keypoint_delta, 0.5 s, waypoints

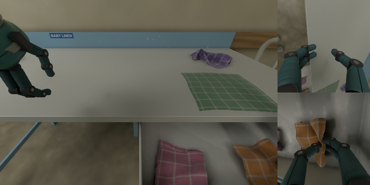R 386 336 169, -28 95 13, 96 29 -1, 0, tips 0 -10 147, 12 5 148, -12 6 147. L -238 156 280, 0 90 43, 0 -43 90, 40, tips 0 29 146, 12 -28 146, -12 -27 146. Base. Head 0 34. Camera 1059, 0 56 83, 100 0 0

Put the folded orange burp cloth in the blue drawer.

R501500500517505500518502500t500519491i500483492m500487494 L500500500500503496500499504t500500499i500501500m500500500 B500500500 E500499
